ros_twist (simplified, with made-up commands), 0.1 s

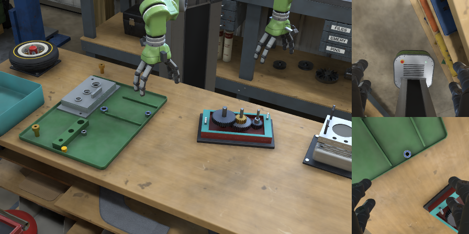R 379 -474 163, 4 0 -100, -5 100 0, 120, tips 18 -68 146, 18 67 147, -18 68 147, -18 -68 147. L 386 46 134, 0 0 -100, 0 -100 0, 126, tips 18 74 147, 18 -74 147, -18 -74 147, -18 74 147. Base. Camera 1491 -1130 984, -67 44 -60, 54 84 2

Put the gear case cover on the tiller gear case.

right_twist: {linear: {x: -0.159, y: -0.137, z: 0.000}, angular: {x: 0.01, y: 0.03, z: -0.70}}
right_gripper: {position: 0.120}
right_thumb: {thumb_x: 0.000, thumb_y: 0.000, thumb_z: 0.000}
right_index: {index_x: 0.000, index_y: 0.000, index_z: 0.000}
right_middle: {middle_x: 0.000, middle_y: 0.000, middle_z: 0.000}
right_ring: {ring_x: 0.000, ring_y: 0.000, ring_z: 0.000}
left_twist: {linear: {x: 0.000, y: 0.000, z: 0.000}, angular: {x: 0.00, y: 0.00, z: 0.00}}
left_gripper: {position: 0.126}
left_thumb: {thumb_x: 0.000, thumb_y: 0.000, thumb_z: 0.000}
left_index: {index_x: 0.000, index_y: 0.000, index_z: 0.000}
left_middle: {middle_x: 0.000, middle_y: 0.000, middle_z: 0.000}
left_ring: {ring_x: 0.000, ring_y: 0.000, ring_z: 0.000}
cmd_vel: {linear: {x: 0.000, y: 0.000}, angular: {z: 0.00}}
